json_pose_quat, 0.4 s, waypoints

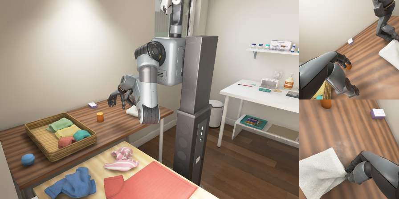R 467 -76 781, -52 -28 -81, 70 40 -59, 0, tips 16 39 124, 24 53 126, 6 46 124, -13 48 121. L 362 171 884, 0 0 -100, -100 -9 0, 74, tips 16 -2 124, 28 -92 125, 6 -92 124, -17 -92 121. Base. Camera -560 910 1378, 61 -70 -36, -75 -66 2
{"right": {"position": [0.467, -0.076, 0.781], "rotation": [0.161, -0.477, -0.822, 0.266], "gripper": 0.000, "thumb": [0.016, 0.039, 0.124], "index": [0.024, 0.053, 0.126], "middle": [0.006, 0.046, 0.124], "ring": [-0.013, 0.048, 0.121]}, "left": {"position": [0.362, 0.171, 0.884], "rotation": [0.001, 0.740, -0.673, 0.002], "gripper": 0.074, "thumb": [0.016, -0.002, 0.124], "index": [0.028, -0.092, 0.125], "middle": [0.006, -0.092, 0.124], "ring": [-0.017, -0.092, 0.121]}, "base": [0.000, 0.000, 0.000]}

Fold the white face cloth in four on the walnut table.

{"right": {"position": [0.474, -0.079, 0.790], "rotation": [0.165, -0.505, -0.806, 0.262], "thumb": [0.018, 0.054, 0.120], "index": [0.023, 0.043, 0.122], "middle": [0.006, 0.044, 0.123]}, "left": {"thumb": [0.017, -0.002, 0.124], "ring": [-0.016, -0.092, 0.121]}}
